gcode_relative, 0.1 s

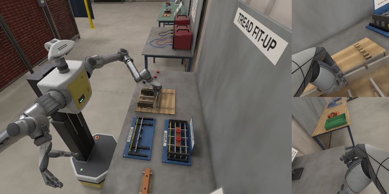R 340 -531 315, 78 3 -62, -19 -94 -29, 104, tips 9 -10 133, 25 112 135, 7 113 135, -11 113 131. L 629 308 47, 3 -17 -98, -100 -3 -3, 0, tips 17 -43 134, 18 -57 135, 7 -47 72, -11 -44 64. Base. Camera 730 -753 959, -14 74 -66, 99 17 -3

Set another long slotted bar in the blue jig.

T1 G91 G1 X-0.6 Y0.2 Z0.3
T2 G91 G1 X-1.9 Y-15.3 Z11.0
T2 M100 (middle) 0.0 -0.1 -1.9
T2 M100 (ring) 0.0 -0.3 -1.1
